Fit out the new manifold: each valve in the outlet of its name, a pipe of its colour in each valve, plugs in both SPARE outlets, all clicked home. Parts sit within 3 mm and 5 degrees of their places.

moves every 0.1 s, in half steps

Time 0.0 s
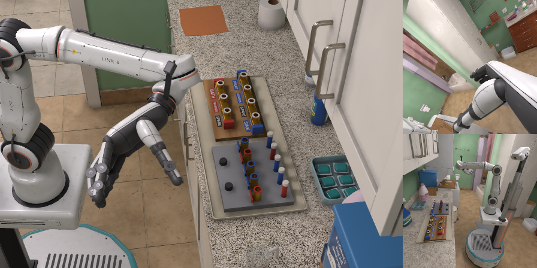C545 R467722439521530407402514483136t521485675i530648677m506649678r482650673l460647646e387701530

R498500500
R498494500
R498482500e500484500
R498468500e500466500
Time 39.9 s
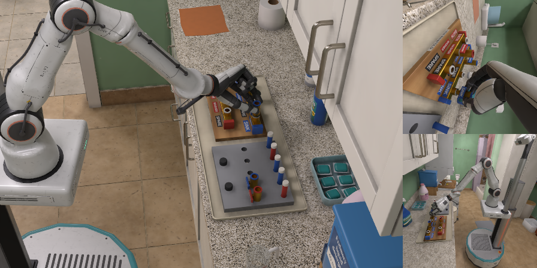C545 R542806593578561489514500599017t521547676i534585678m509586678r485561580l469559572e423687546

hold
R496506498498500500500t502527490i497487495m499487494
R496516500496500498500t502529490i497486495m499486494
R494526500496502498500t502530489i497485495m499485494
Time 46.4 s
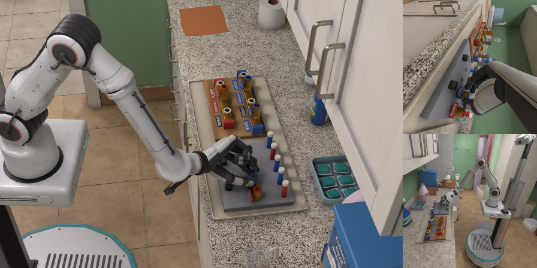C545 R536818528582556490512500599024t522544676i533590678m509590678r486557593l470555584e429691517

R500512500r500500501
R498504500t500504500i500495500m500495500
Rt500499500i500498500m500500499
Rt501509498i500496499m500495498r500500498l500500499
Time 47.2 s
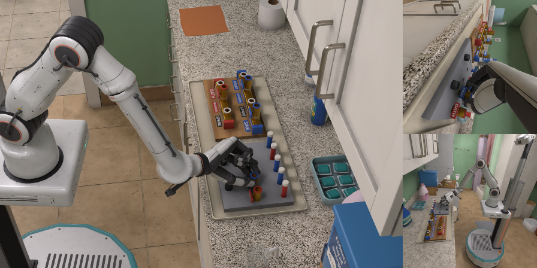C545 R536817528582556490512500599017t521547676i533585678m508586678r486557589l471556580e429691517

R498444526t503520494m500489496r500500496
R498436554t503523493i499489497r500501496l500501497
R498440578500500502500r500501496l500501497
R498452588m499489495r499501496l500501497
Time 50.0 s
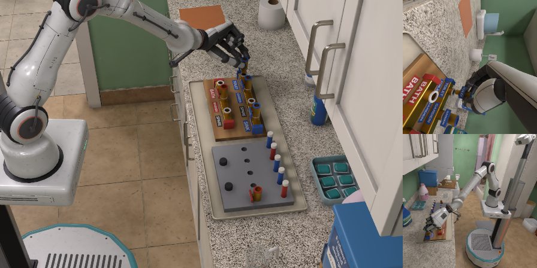C545 R535802645579561489514500599017t522547676i534585678m509586678r485561579l469560572e421693568

hold
hold
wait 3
R500496498
hold
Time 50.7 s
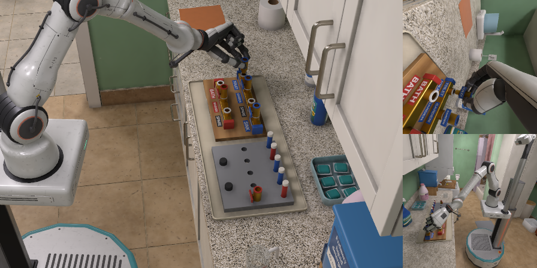C545 R535802645579561489514500599017t522547676i534585678m509586678r485561579l469560572e421693568

hold
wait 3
Rt501523493i497488496m500489496
hold
hold
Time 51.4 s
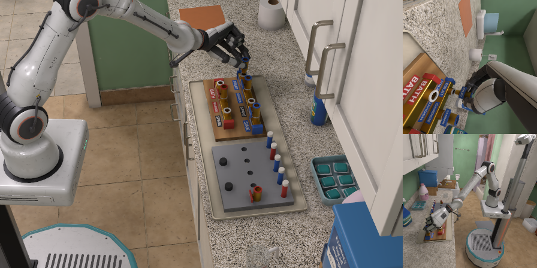C545 R535802645579561489514500599017t521547677i533585678m509586678r485561579l469560572e422693568

R498500494
R496504492
R496510494
R498512498
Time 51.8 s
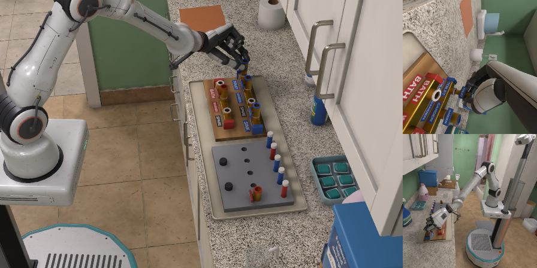C545 R535804644579561489514500599017t521547677i533585678m509586678r485561579l469560572e422693568

R498510498
hold
hold
hold
R496506498496496498500t502528490i498486495m499486494
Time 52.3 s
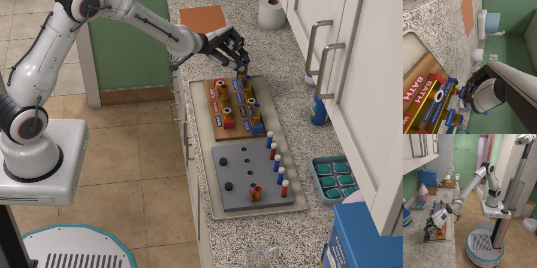C545 R535805644579561489514500599017t521547677i533585678m509586678r485561579l469560572e423694569

R494516498494492496500t502529489i498485495
R494526498496496496500
R492530498500504498500i498485494
R490538500500514502500t503529489
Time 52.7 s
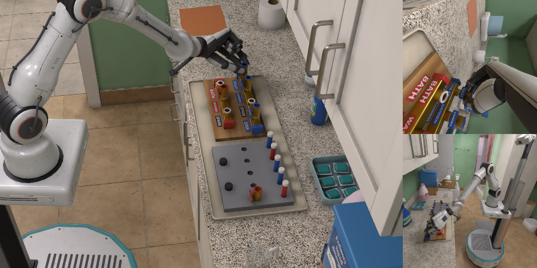C545 R534808645581558489512502599016t519547676i533584678m509586678r485561579l469560572e424696570

R490548498498518504500
R490544496498514504500t508530489i498489496m499485493
R492536494498508504500
R496516492498502504500
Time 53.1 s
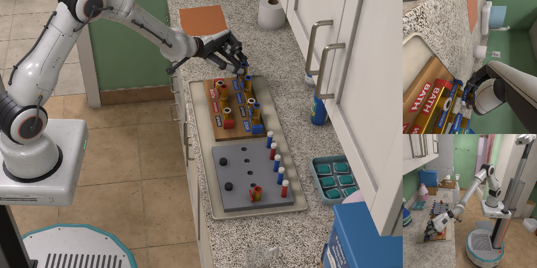C545 R534811645580557482522501598016t511547675i533582676m509586678r485561579l469560572e424698574

R500498492498498506500
R500492492498496504500
R500488494498496502500
hold
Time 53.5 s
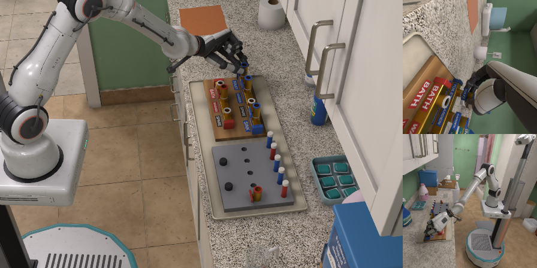C545 R534810645579559483519503598016t514547675i534583677m510587678r485561579l469560572e423697572

R498490496
R498490496502500500500t508529490i497487495
hold
hold
